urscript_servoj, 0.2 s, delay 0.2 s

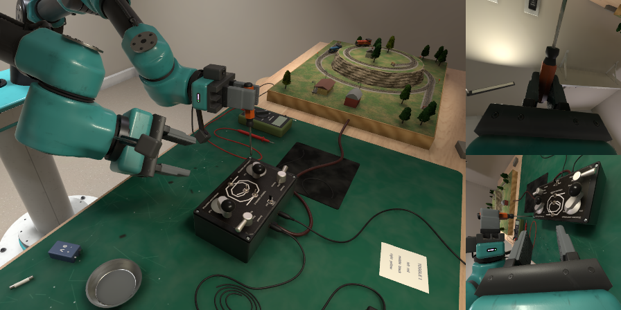R joints -1 63 37 37 47 156, 927 -160 149, 56 66 -50, 25 -71 -66, 44. L joints -20 71 42 47 -38 -57, 967 8 200, 99 14 4, -13 99 -8, 17. Camera 1196 -489 465, -37 71 -60, 87 49 4
servoj([-0.0191, 1.1066, 0.6400, 0.6450, 0.8245, 2.7272]) # right
rq_move(135) # right
servoj([-0.3505, 1.2425, 0.7330, 0.8138, -0.6673, -1.0016]) # left
rq_move(208) # left

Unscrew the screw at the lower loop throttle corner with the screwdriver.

servoj([-0.0185, 1.1058, 0.6419, 0.6484, 0.8227, 2.7241]) # right
servoj([-0.3028, 1.1673, 0.9531, 0.1495, -0.5185, -0.4751]) # left
rq_move(255) # left
